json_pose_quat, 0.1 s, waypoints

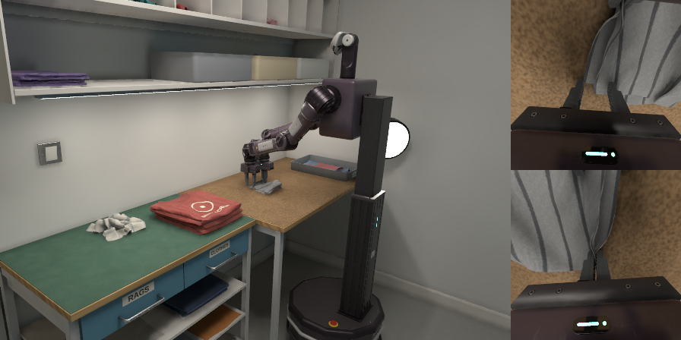R 559 -77 819, -8 0 -100, 100 -2 -8, 3. L 579 41 821, -6 0 -100, -100 2 6, 40. Base. Camera -686 1734 1517, 57 -78 -28, -80 -60 3
{"right": {"position": [0.559, -0.077, 0.819], "rotation": [0.026, -0.713, -0.700, 0.030], "gripper": 0.003}, "left": {"position": [0.579, 0.041, 0.821], "rotation": [0.019, 0.701, -0.713, -0.020], "gripper": 0.040}, "base": [0.000, 0.000, 0.000]}

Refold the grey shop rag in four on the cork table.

{"right": {"position": [0.559, -0.076, 0.820], "rotation": [0.030, -0.712, -0.701, 0.030], "gripper": 0.001}, "left": {"position": [0.583, 0.040, 0.824], "rotation": [0.020, 0.700, -0.714, -0.019], "gripper": 0.046}}
